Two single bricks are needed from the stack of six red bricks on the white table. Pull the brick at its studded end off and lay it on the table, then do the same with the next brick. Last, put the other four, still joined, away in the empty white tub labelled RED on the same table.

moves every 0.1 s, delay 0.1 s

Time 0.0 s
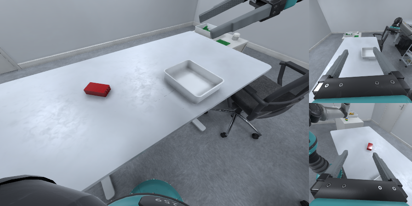C551 R531524328410543499496494600080e597535273 L442489332575526561564498423080e392537273

hold
R498506501500500499500 L500503503499498500500
R495515502500499497500 L501509507498494500500
R492526504500498494500 L503516512497490499500
R489536505500498492500 L504522516496486498500
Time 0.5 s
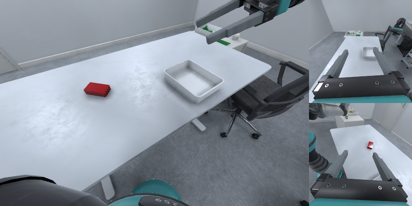C551 R529531329412548498495494600080e596536274 L443493335569528566570496429080e392540274

R486543506499498491500 L504525518494484499500
R486545507499498490500 L504525518494483499500
R486546508500498490500 L504526519494483499500
R486546507500498490500 L504527519494483499500
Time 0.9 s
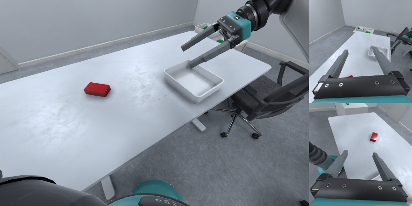C551 R523550332420560494491497599080e592540277 L445504343552533579585488449080e393545272

R486545507500498490500 L504527518494483499500
R486545507500498490500 L504526517495483499500
R488541506500499491500 L504526517495483499500
R490535505500499492500 L505526518494483498500e497483503
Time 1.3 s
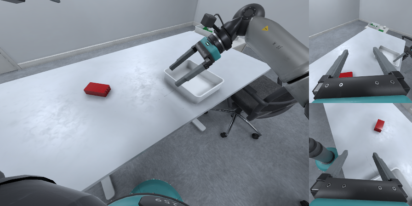C551 R516572335431572492487499599080e586544281 L447518352528541587596483477080e392542271

R492527504500499494500 L505526517494483498500e502485511
R494519504500499496500 L504527517495483499500e512497522
R497510502 L505527517494483499500
R499504501500500499500 L506527516494483498500
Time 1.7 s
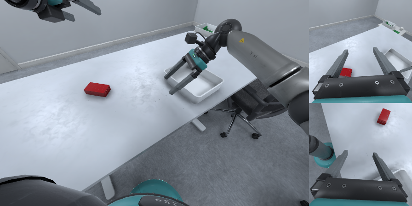C551 R514579336435575490486500599080e582546283 L448528359508547588598480502080e396541280

L505527515494483499500
L504527513494483499500
L504527509494484499500e521505521
R500500500 L503527504494484499500e516500516
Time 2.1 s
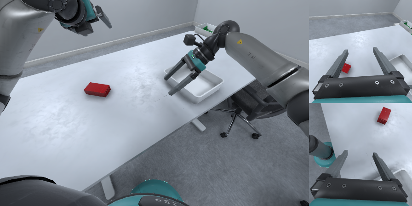C551 R514579336435575490486500599080e582546283 L450540365487555582594480528080e407546292

L501526500495483499500e515499514
L501527496494483499500e515500513
L501527493494483499500e515500512
L502526492494483499500e510492511
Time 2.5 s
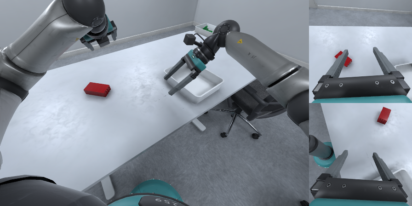C551 R514579336435575490486500599080e582546283 L450552364468562571583482553080e414545298

L502526493494484499500e506477511
L501526493494484499500e505470511
L500526492494483499500e508471511
L501527491494483498500e513479511
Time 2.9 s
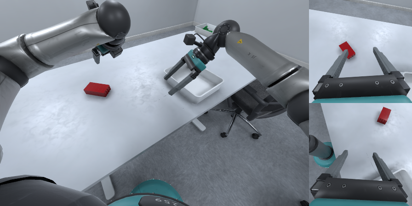C551 R514579336435575490486500599080e582546283 L451565360451569553563487576080e418534303

L501528492494483498500e515488510
L500529492494483499500e515494509
L498531494494484499500e515498508
L496535498494484499500e515501507
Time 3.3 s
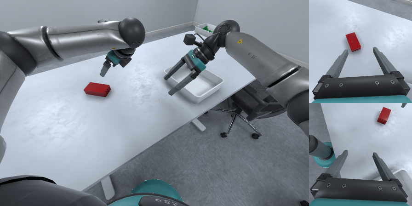C551 R514579336435575490486500599080e582546283 L450576357442573535544492589080e425531307

L494536500494484498500e516501507
L494533501495486498500e513501505
L495526501497490499500e511501504
L496518500498493500500e510501504
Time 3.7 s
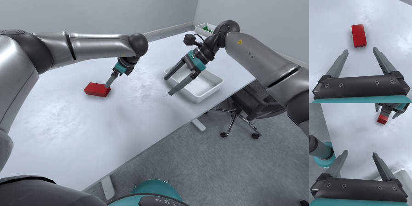C551 R514579336435575491486500599080e582546283 L447592357437576515523499597080e431532310

L498510500498496499500e505500502
L499504501e502498501
Le501496501
hold
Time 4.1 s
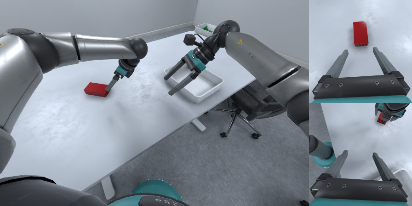C551 R514579336435575491486500599080e582546283 L447594358438577513520500598080e433531311

hold
hold
hold
L499502500
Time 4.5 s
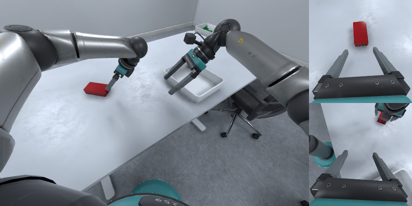C551 R514578336435575491486500599080e582546283 L447593358438577513520500598080e433530311

L495507502
L490513504500500501500
L486518505
L484521505
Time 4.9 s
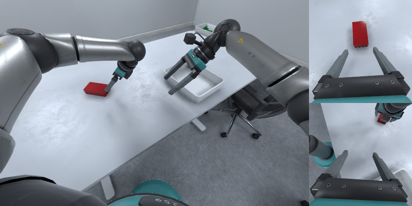C551 R514578336435575490486500599080e582546283 L443598359437577513520500598080e432533310

L484521505
L486519504
L489514503
L491511502501500500495
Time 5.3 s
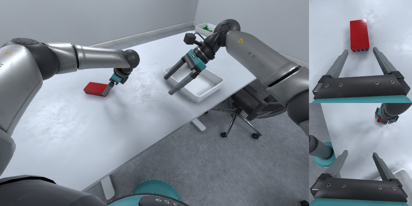C551 R514578336435575490486500599080e582546283 L437606361437577513520500598080e430536309

L492509502
L494508501
L496505500
hold
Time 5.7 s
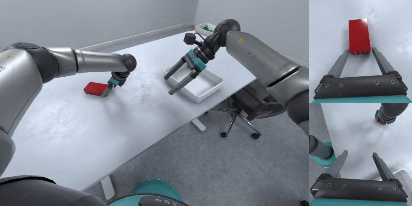C551 R514578336435575490486500599080e582546283 L434610361437576513520500598075e430538308

hold
L501500500500500500477
hold
hold
